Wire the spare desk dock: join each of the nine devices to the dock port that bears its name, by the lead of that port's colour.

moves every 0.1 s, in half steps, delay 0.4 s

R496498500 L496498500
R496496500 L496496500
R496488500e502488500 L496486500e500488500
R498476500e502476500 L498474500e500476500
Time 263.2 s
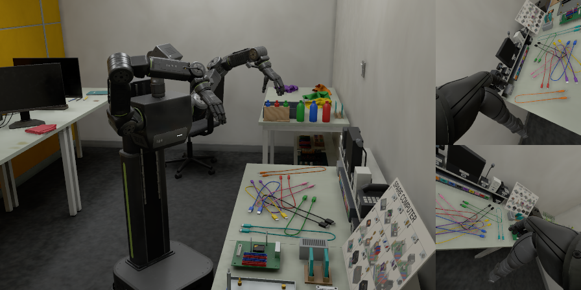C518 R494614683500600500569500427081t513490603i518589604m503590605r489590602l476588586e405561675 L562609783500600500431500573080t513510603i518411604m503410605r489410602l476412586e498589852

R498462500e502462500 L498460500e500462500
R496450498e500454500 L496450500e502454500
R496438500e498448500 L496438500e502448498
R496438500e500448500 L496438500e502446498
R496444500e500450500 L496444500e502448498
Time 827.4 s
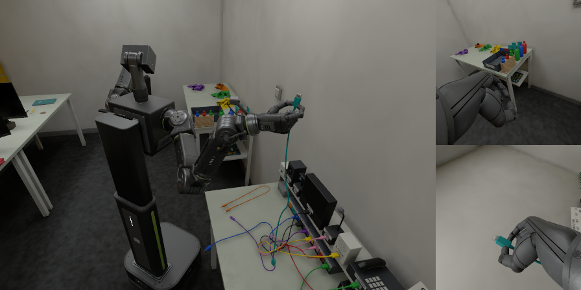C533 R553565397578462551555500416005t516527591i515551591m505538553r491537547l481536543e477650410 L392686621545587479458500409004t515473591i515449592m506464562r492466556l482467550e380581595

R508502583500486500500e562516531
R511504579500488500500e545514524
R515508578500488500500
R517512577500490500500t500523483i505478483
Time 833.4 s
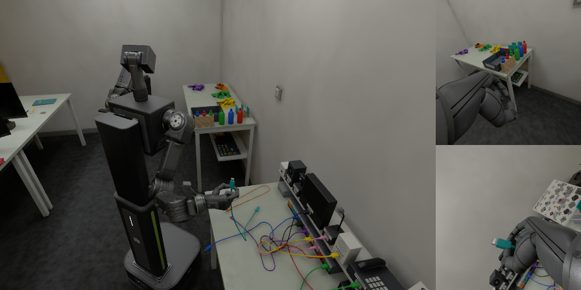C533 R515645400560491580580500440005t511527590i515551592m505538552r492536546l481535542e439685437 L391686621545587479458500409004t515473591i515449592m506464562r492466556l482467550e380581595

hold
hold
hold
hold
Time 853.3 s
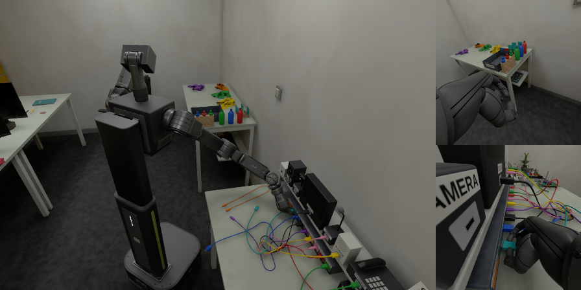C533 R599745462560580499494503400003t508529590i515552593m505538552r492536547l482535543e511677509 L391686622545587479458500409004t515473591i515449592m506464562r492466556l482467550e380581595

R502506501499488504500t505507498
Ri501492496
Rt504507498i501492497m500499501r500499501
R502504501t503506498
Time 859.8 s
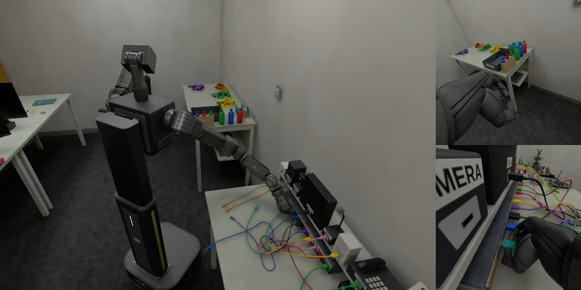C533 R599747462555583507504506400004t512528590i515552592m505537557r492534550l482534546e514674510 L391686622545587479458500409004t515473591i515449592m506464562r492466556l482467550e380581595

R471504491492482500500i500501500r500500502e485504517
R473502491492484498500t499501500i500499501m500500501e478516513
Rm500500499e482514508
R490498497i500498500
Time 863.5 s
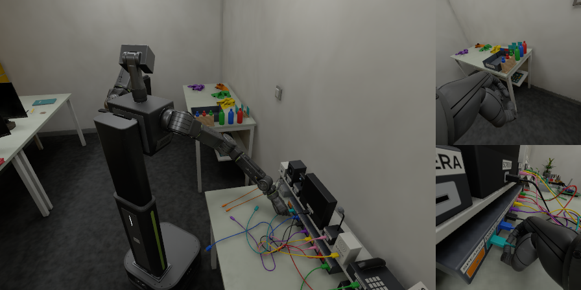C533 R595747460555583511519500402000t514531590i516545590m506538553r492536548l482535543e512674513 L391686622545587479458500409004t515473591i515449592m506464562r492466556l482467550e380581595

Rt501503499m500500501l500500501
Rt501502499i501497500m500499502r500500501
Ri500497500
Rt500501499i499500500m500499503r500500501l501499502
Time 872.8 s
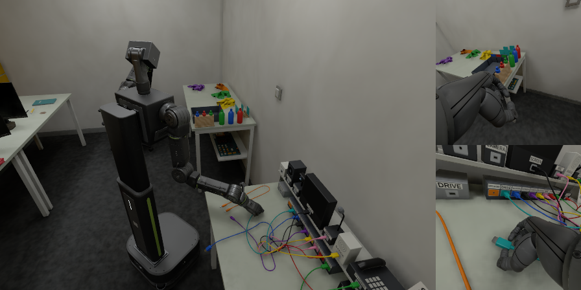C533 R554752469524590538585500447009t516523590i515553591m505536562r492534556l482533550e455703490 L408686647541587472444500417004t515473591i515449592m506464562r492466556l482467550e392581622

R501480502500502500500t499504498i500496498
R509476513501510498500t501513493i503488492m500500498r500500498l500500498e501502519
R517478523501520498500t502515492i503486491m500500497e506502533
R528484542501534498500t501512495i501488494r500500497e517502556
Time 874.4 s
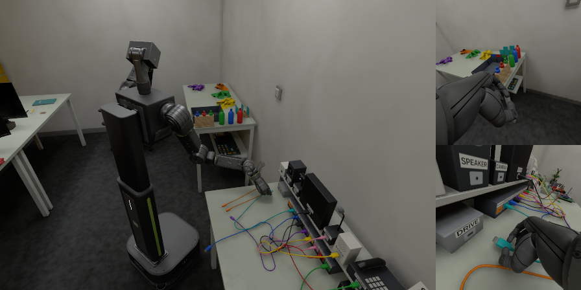C533 R577745497546588509527495404004t515527591i515550592m505537554r492534549l482533544e476695523 L408686647541587472444500417004t515473591i515449592m506464562r492466556l482467550e392581622

R512506503500502500500t503525482i506477481
Rt502521485i505480485r500501499
Rt500517489i503483489m500500499l500501499
Rt500512492i503487492r500501499
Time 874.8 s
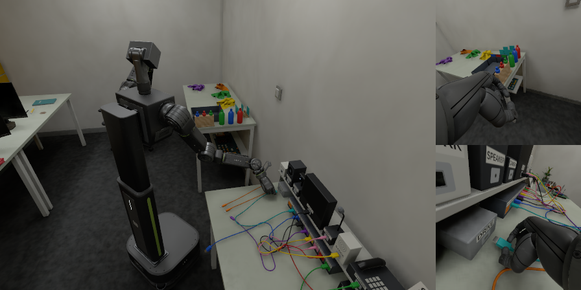C533 R585749500546588505521495402005t515527591i515550592m505538553r491535547l482535543e486692522 L408686647541587472444500417004t515473591i515449592m506464562r492466556l482467550e392581622

Rt499512493i502488493r500501499
Rt500512493
hold
hold
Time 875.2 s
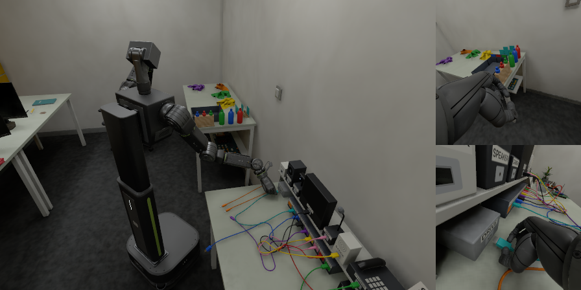C533 R585749500546588505520495402005t514526591i515550592m505538552r492536547l482536542e487691521 L408686647541587472444500417004t515473591i515449592m506464562r492466556l482467550e392581622

R502498501501506502500
R503496503502514507500
R505496503504518509500
R505496503504516509500
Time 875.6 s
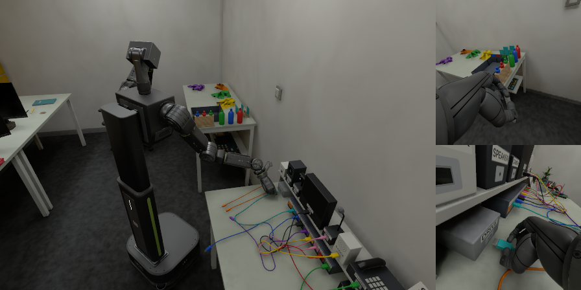C533 R585749500546588505520495402005t513526590i515550592m505538552r492536546l481536542e487691521 L408686647541587472444500417004t515473591i515449592m506464562r492466556l482467550e392581622

R504496501502510507500
R502496501501506502500
hold
R498498499
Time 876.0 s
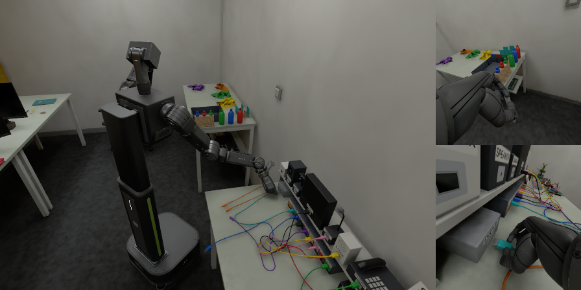C533 R586749500543590502512497401005t513526590i515550592m505538552r492536546l481536542e492688522 L408686647541587472444500417004t515473591i515449592m506464562r492466556l482467550e392581622

hold
hold
hold
hold
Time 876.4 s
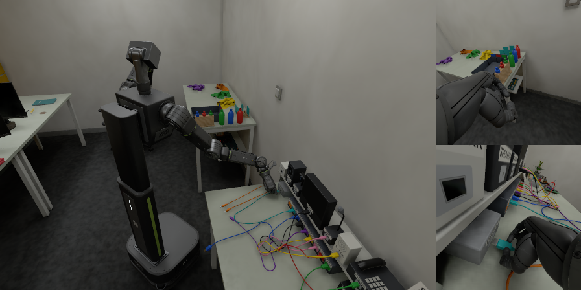C533 R586748501542591502509498400005t513526590i515550592m505538552r492536546l481536542e493687522 L408686647541587472444500417004t515473591i515449592m506464562r492466556l482467550e392581622

R498498499
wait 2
R500498500502504499500
R500498500505508497500
R501496498505508495500
R499498498505508495500
R501498498
hold
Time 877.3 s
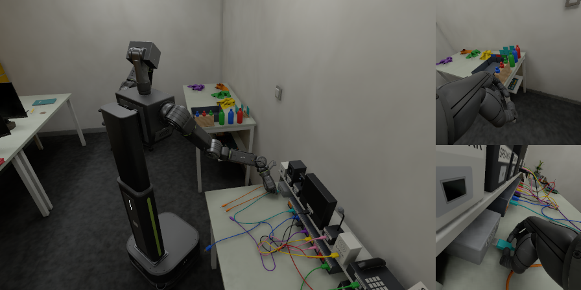C533 R587748501542591502508498400005t513526590i515550592m505538552r492536546l481536542e494687522 L408686647541587472444500417004t515473591i515449592m506464562r492466556l482467550e392581622

R502498499
R502498499
R504498499
R506498500
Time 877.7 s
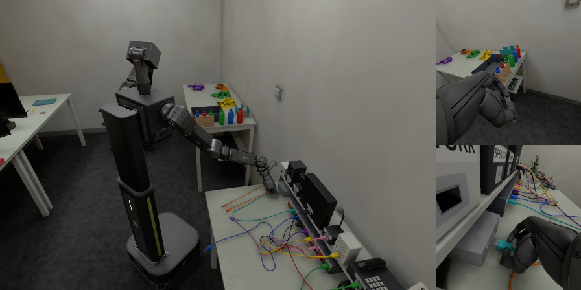C533 R587748501544590503504501400005t513526590i515550592m505538552r492536546l481536542e494687522 L408686647541587472444500417004t515473591i515449592m506464562r492466556l482467550e392581622

R506496500
R506496502501500498500
R504496501t503514493i503485491m500500501r500500501l500499501
Rt504517491i504483488
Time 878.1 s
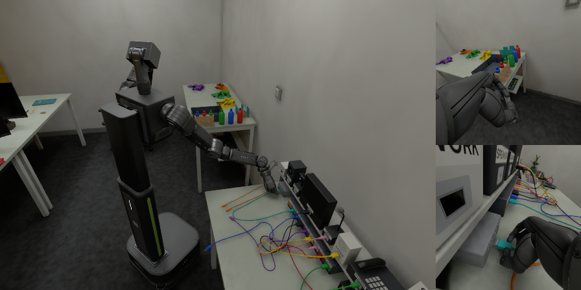C533 R588748501544590503504501400005t513526590i515550592m505538552r492536546l481536542e495686522 L408686647541587472444500417004t515473591i515449592m506464562r492466556l482467550e392581622

Rt504519489i504481486
Rt505521487i505479483
Rt506523485i506477481
Rt506525483i506476479
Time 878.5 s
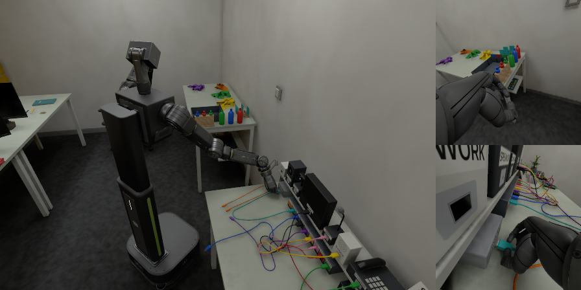C533 R589748501545589503503501400005t511527590i515551592m505538552r492536547l481535542e496686521 L408686647541587472444500417004t515473591i515449592m506464562r492466556l482467550e392581622

R502498501501498496500t506526482i506475478
R504496501502496492500
R508494502501496490500
R510494503
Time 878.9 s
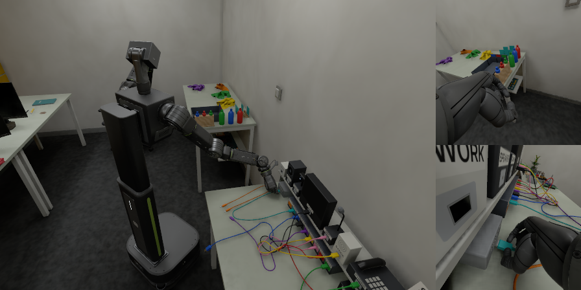C533 R589748501545589503503501400005t512527590i515551592m505538552r492536547l481535543e496686521 L408686647541587472444500417004t515473591i515449592m506464562r492466556l482467550e392581622

R510496503
R508498502501500498500
hold
hold
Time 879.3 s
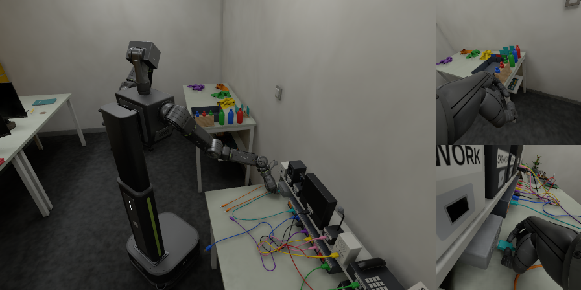C533 R589747501548587504505501400004t511528590i515551592m505538552r492536547l481535543e494687521 L408686646541587472444500417004t515473591i515449592m506464562r492466556l482467550e392581622

hold
hold
hold
R498500501
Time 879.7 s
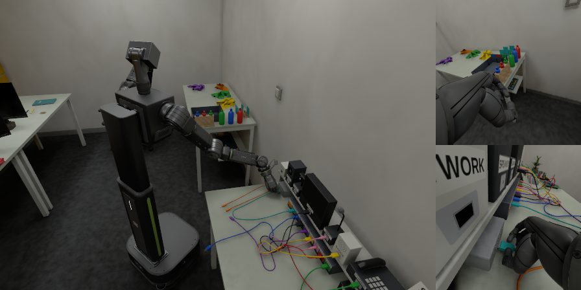C533 R590747501549587504505501400004t510528590i515551592m505538552r492536547l481535543e495686521 L408686647541587472444500417004t515473591i515449592m506464562r492466556l482467550e392581622

hold
R496502499
hold
hold
Rt508525481
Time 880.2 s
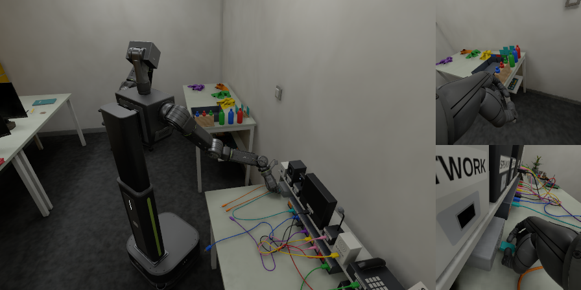C533 R590747501549587504505501400004t511528590i515551592m505538552r492536547l481535543e495686521 L408686647541587472444500417004t515473591i515449592m506464562r492466556l482467550e392581622

hold
hold
R498500499t504514492i503485490
Rt499500500i500499500
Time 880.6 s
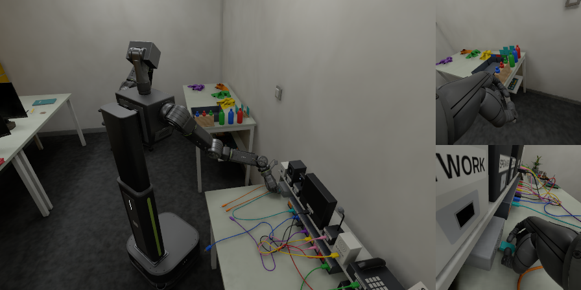C533 R590747501549587504505502400004t511528590i516551592m505538552r492536547l481535543e495686521 L408686647541587472444500417004t515473591i515449592m506464562r492466556l482467550e392581622

Rt499499500i500501500
Rt500498500i501502500
Rt500497500i500503500
Rt500497500i500503500
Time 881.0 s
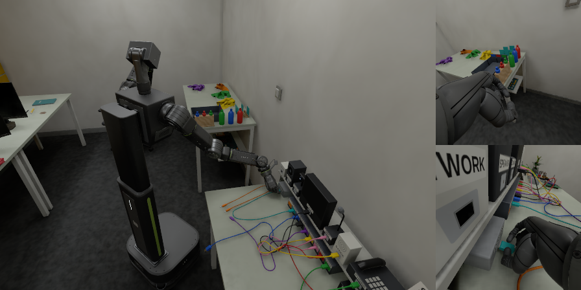C533 R590747501549587504505501400005t512527590i515551592m505538552r492536547l481535543e495686521 L408686647541587472444500417004t515473591i515449592m506464562r492466556l482467550e392581622

Rt500497500i500504500
Rt501498500i499502499m500499504r500498502l501499503
Rt502500500m500500505r500499502l500499503
Rm500500505r500498505l501498505
